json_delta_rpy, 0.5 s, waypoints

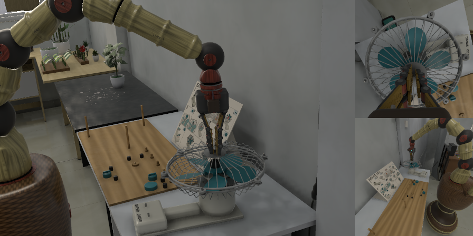R 651 -255 960, -1 0 -100, -95 30 1, 7. Base. Camera 207 -1337 1476, 28 90 -33, 94 -32 -8

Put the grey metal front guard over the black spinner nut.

{"arm": {"position": {"x": 0.0, "y": -0.4, "z": -4.8}, "rotation": {"roll": 0.0, "pitch": -0.1, "yaw": 0.5}, "grip": 0.15}, "base": {"forward": -0.1, "left": -0.6, "turn_left": 0.0}}
